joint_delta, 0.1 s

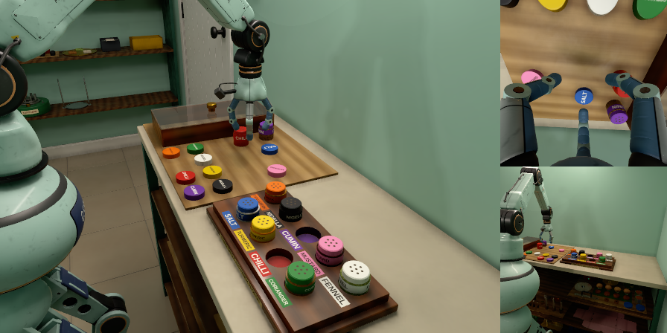R joints -12 38 90 -2 45 -50, 528 116 94, 0 0 -100, 43 90 0, 76, tips 0 -46 146, 39 23 147, -40 23 146. Torso joints 281. Base. Camera 136 -768 494, 36 81 -47, 91 -40 0

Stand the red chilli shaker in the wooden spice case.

R451521461490515551499t500500500i501501500m500500501
